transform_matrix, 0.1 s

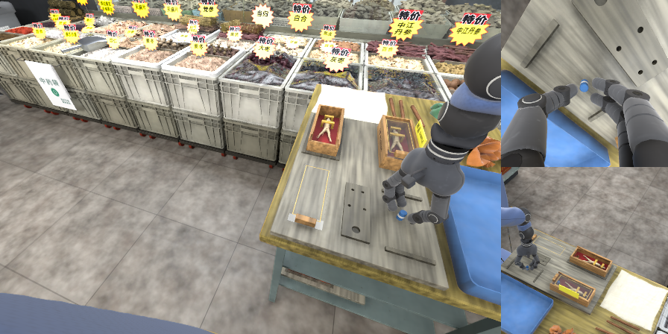R 615 -94 55, 4 -6 -100, 56 83 -3, 23, tips 0 -23 177, 15 22 178, -15 22 178. Base. Camera 125 41 521, 60 40 -69, 55 -84 -1
matrix: -0.827 0.561 0.035 0.615 0.559 0.827 -0.056 -0.094 -0.061 -0.026 -0.998 0.055; gripper: 0.023; thumb: 0.000 -0.023 0.177; index: 0.015 0.022 0.178; middle: -0.015 0.022 0.178
base: 0.000 0.000 0.000

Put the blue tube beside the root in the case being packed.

matrix: -0.818 0.575 -0.035 0.620 0.574 0.818 0.036 -0.097 0.049 0.009 -0.999 0.056
